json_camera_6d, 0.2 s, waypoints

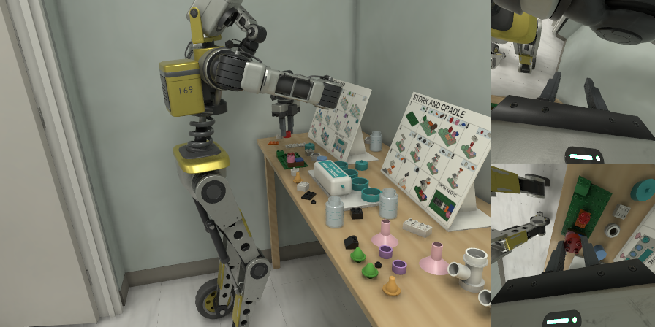R 164 -124 1438, 8 93 35, 75 -29 59, 30. L -67 -341 1462, -52 70 49, -25 -67 70, 46. Base. Camera 552, -9 -93 -36
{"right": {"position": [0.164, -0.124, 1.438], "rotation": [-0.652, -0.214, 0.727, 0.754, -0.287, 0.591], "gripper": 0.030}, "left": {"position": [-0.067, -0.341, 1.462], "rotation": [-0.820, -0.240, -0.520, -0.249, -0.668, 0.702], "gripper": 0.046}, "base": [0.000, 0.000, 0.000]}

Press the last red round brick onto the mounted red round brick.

{"right": {"position": [0.180, -0.101, 1.475], "rotation": [-0.622, -0.230, 0.748, 0.778, -0.288, 0.558], "gripper": 0.020}, "left": {"position": [-0.067, -0.341, 1.462], "rotation": [-0.820, -0.241, -0.520, -0.250, -0.667, 0.702], "gripper": 0.046}, "base": [0.000, 0.000, 0.000]}
